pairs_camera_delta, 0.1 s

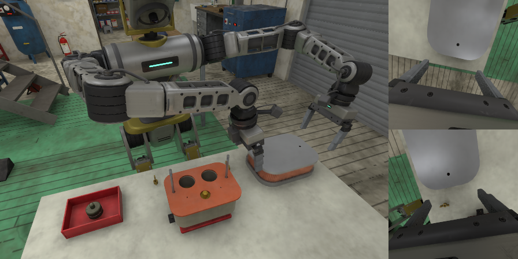R 160 72 620, 23 75 62, 30 55 -78, 110. L 402 19 676, -17 83 53, -30 -55 78, 110. Base. Camera 521, -3 -81 -59

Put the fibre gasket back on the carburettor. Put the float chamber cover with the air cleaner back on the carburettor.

R: position x=+0 y=+8 z=+6 | L: position x=-1 y=+8 z=+6 | base forward=+0 left=+0 turn_left=+0.0
